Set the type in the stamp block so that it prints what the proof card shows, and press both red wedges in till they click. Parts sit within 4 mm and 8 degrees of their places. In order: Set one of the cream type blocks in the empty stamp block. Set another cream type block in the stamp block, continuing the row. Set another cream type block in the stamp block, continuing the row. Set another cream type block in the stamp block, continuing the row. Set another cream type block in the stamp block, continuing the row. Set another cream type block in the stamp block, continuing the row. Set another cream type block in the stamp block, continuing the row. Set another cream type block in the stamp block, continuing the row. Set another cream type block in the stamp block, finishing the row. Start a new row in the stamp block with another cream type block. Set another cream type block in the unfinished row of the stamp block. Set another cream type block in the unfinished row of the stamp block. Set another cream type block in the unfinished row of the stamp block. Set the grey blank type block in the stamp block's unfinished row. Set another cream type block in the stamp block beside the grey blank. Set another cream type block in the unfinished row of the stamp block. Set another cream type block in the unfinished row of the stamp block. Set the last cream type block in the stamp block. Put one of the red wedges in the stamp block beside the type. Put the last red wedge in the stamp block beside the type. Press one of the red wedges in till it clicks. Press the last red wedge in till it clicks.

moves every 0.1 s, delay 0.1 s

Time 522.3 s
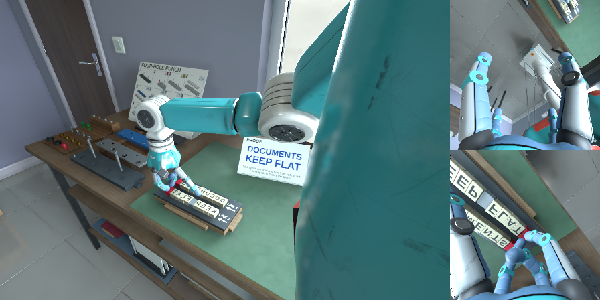C532 R461598359498600499415499552073t500396600i508500624m500483579r493500624e528531332 L451497275501600499550500587126t500573623i573500623m500427623r427500623e416451212 E440532

R500500499
R500503499
R500505500
R501506500
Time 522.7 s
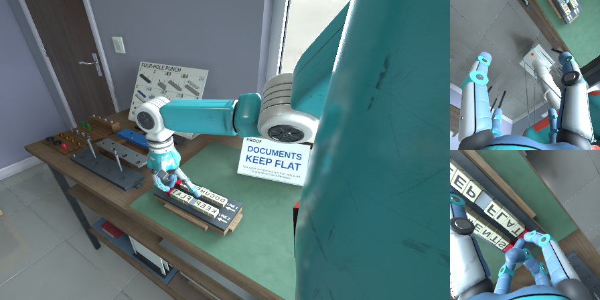C532 R461599359498600499415499552073t500396600i507500623m500483579r493500623e528532332 L451497275501600499550500587126t500573623i573500623m500427623r427500623e416451212 E440532

R501506500
R501508499
R501510499
R502511500i501500501
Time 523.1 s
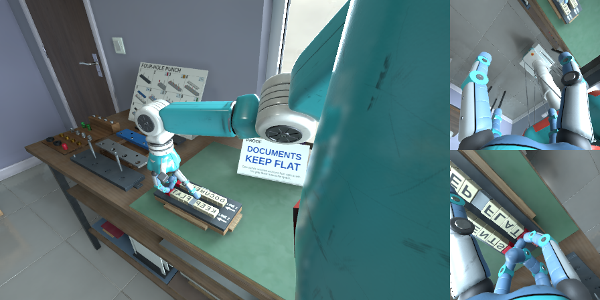C532 R460600360498600500415498552073t500396600i506500623m500483579r494500622e526532332 L451497275501600500550500587126t500573623i573500623m500427623r427500623e416451213 E440532

Ri502500501r499500502
Rr500500502
Ri503500502
hold
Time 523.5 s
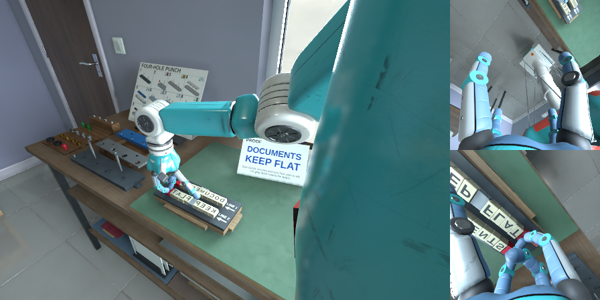C532 R460600360498600500415498552073t500396600i507500623m500483579r496500622e526532332 L451497275501600500550500587126t500573623i573500623m500427623r427500623e416451213 E440532

hold
R502505499
R503500499
R502495499i499500500r496500501
R503491500i499500500r494500501
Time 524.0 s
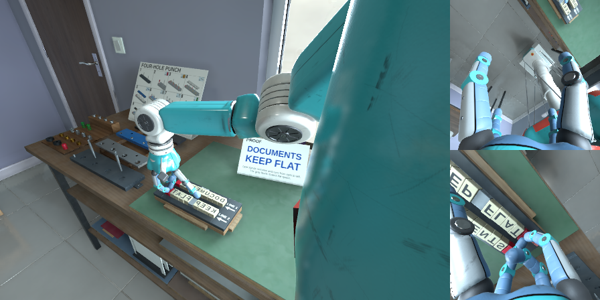C532 R460600360498600500415499552073t500396600i507500623m500483579r496500623e527532332 L451498276501600499550500587126t500573623i573500623m500427623r427500623e416451213 E440532

R506490508r496500500
R511492516r499500500
R513497520r501500500
R513502519r502500500
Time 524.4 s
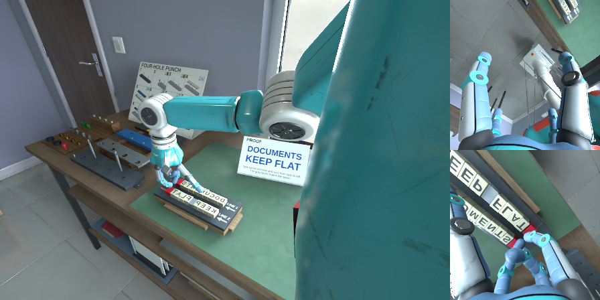C532 R463597363498600500415499552073t500396600i506500623m500483579r491500623e529531334 L451497275501600500550500587126t500573623i573500623m500427623r427500623e416451212 E440532

R508503511
R503503504
R500504500
R500507499
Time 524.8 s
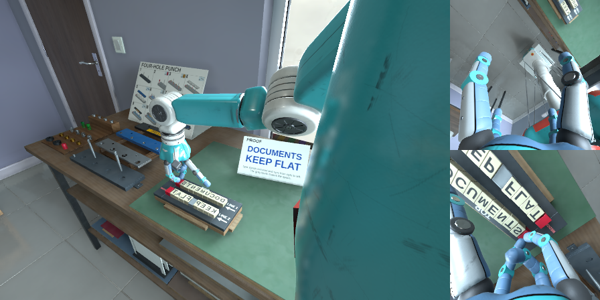C532 R466599368498600499415499552073t500396600i506500623m500483579r493500623e530529335 L451497275501600499550500587126t500573623i573500623m500427623r427500623e416451212 E440532

R500507500
R501508499i501500500
R502509499500500500500i502500501r498500501
R502510498i503500502r497500502
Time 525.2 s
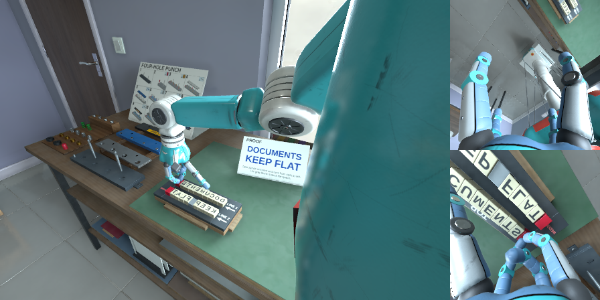C532 R466600369498600500415498552073t500396600i505500622m500483579r495500622e528529335 L451497275501600500550500587126t500573623i573500623m500427623r427500623e416451213 E440532

R502510498i504500503r495500503
hold
R503510499
hold
